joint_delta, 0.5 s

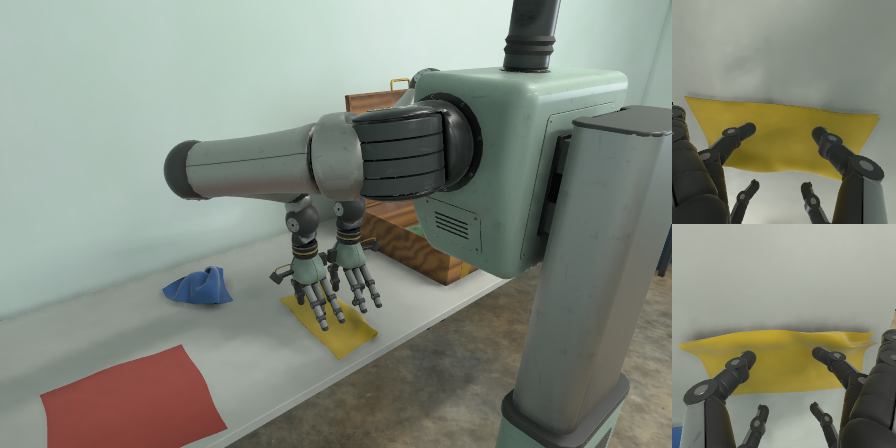R joints 94 6 -130 98 -47 1 4, 442 -10 55, -3 5 -100, -100 7 3, 65, tips 0 -42 145, 23 102 129, 0 40 146, -23 102 129. L joints 78 27 -107 100 -68 -12 -23, 449 98 54, -4 -5 -100, 100 -8 -3, 65, tips 0 42 145, 23 -103 129, 0 -40 147, -23 -103 129. Torso joints 804. Base. Camera -297 643 684, 70 -59 -41, -64 -77 2

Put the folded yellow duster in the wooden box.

R444511529465474468463501t500500500m500500500r500501500 L478492488472524488479501t500500500i500500500m500500500r500500500 B500500500
